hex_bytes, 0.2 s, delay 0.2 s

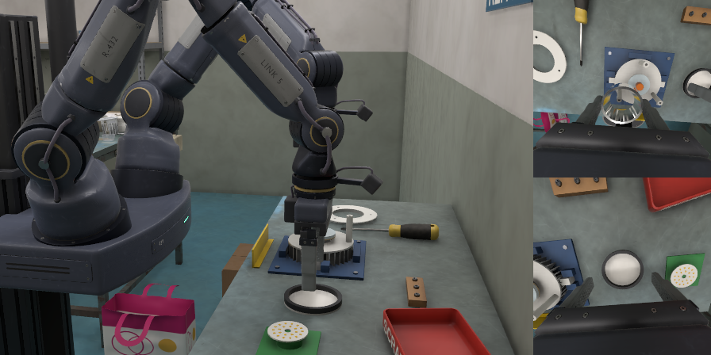R 73 357 845, 0 100 0, -19 0 -98, 105. L 96 284 1076, 0 100 0, -19 0 -98, 69. Base. Camera 415, 0 24 97, 100 0 0

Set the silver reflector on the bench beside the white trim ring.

7FE7FB7FE8008008000BE7345AD827800800800663800800800
